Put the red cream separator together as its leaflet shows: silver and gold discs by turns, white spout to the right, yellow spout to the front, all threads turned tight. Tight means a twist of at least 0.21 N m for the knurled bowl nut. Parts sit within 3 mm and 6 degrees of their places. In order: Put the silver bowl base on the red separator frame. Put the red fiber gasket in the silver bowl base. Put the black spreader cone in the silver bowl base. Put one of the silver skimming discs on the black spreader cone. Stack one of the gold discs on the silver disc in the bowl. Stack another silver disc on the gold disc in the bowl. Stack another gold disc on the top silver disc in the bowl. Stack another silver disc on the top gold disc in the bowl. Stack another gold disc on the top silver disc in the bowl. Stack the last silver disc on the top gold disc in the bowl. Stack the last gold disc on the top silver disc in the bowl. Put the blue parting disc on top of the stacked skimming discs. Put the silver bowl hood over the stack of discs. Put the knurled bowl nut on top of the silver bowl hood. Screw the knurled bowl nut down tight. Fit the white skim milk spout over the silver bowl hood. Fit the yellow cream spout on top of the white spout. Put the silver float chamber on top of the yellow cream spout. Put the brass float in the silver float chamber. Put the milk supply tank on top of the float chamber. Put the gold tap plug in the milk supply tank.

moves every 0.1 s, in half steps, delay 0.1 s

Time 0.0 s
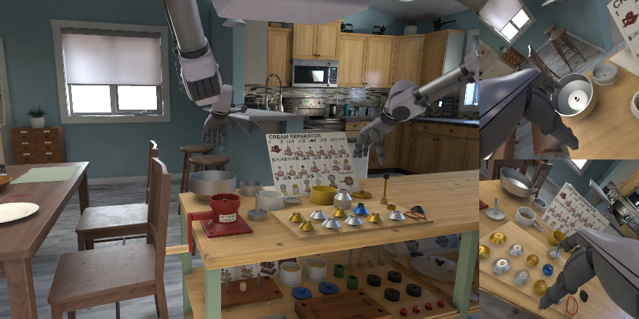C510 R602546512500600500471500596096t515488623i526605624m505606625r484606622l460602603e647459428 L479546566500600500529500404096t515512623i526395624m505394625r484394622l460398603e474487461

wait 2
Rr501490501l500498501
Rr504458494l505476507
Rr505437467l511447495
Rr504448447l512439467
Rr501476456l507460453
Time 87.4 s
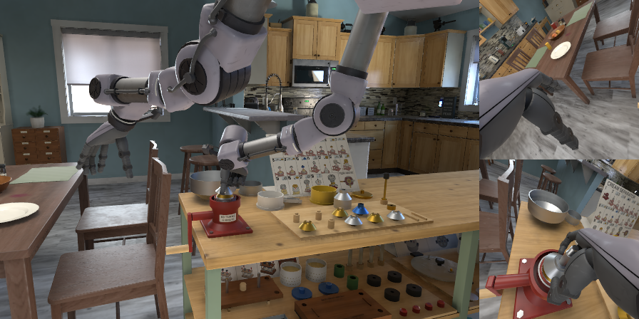C510 R486577515479598502523503597031t515515609i524577610m505544567r488541559l473538555e553507442 L416546458500600500589500454096t515512623i526395624m505394625r484394622l460398603e487487381

Rt500496502i500503504
Rt500493507i500506508m500500502r500500502l500500501
Rt500495507i500504506m500500504r500499504l500499503
Rt500498504m500500505r500499505l500499504
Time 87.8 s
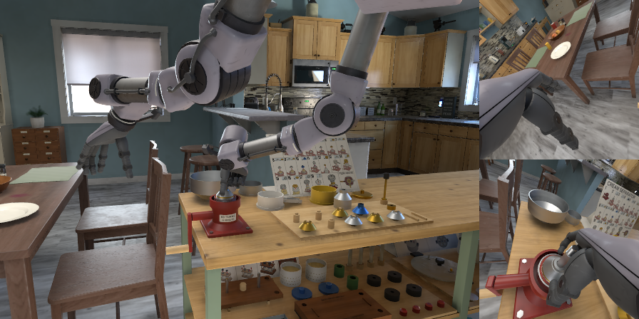C510 R486577514479598502523503597038t515510613i524582616m505544568r488541560l473538555e553507442 L416546458500600500589500454096t515512623i526395624m505394625r484394622l460398603e487487381

Rm500500504r500499504
Rt500502500m500500503r500500503l500500502
hold
R500502500
hold
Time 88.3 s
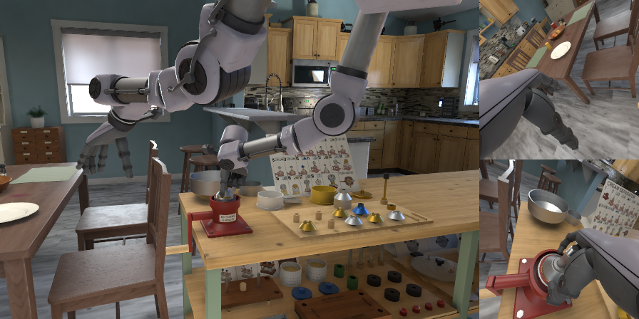C510 R486577514479598502523503597038t515510616i524583617m505544574r489540566l473537559e553507442 L416546458500600500589500454096t515512623i526395624m505394625r484394622l460398603e487487381

R500500500
R500496500
R500484500
R500466500
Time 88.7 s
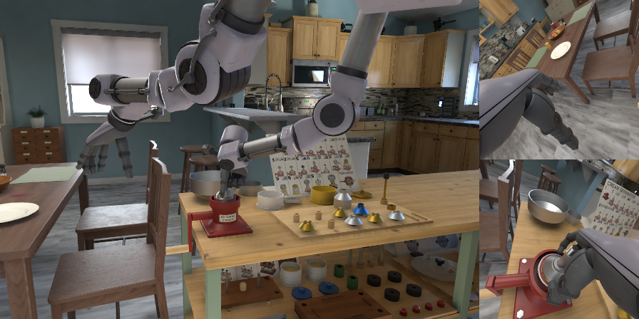C510 R486577515479598502523503597038t515511616i524583617m505544574r489540566l473537559e553507442 L416546458500600500589500454096t515512623i526395624m505394625r484394622l460398603e487487381

R500442500
R500424500
R500414500
R506420499t500501498i500499498
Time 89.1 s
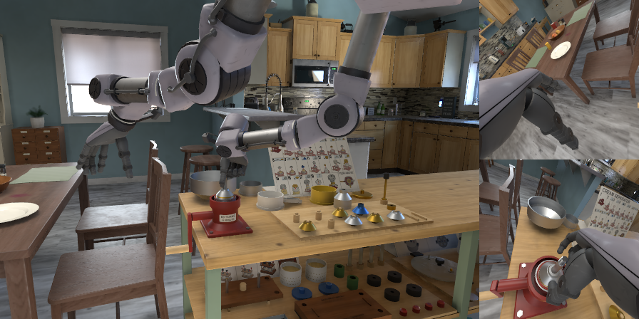C510 R486566514479598502523503597038t515511616i524583617m505544574r489540566l473537559e555508440 L416546458500600500589500454096t515512623i526395624m505394625r484394622l460398603e487487381

R532452494500500498500t501502500i500497500
R565494488499500494500t501508499i500492498m500500498r500500498l500500499
R594532480499500492500t500501500i500499500m500499500r500499500l500500501
R604550479499500494500t500505499i500495499m500500499r500500499l500500499
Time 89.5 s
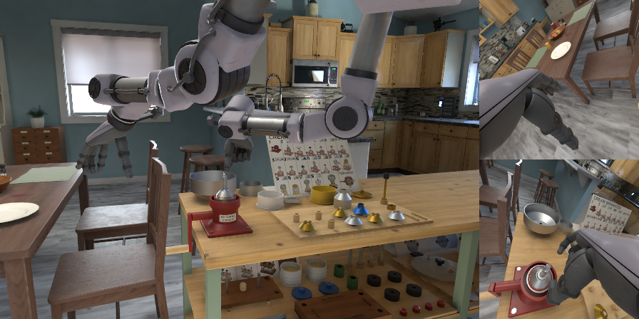C510 R492556513480598502523503597034t516513615i524579616m505544574r489540566l473537559e561509439 L416546458500600500589500454096t515512623i526395624m505394625r484394622l460398603e487487381

R606558479499500494500t500508498i499492498m500500497r500500497l500500498
R606558481499500494500t500510498m500500497r500500497
R606560479499500494500t500494499i501506499m500500502r500500502l500500501
R608562478499500494500
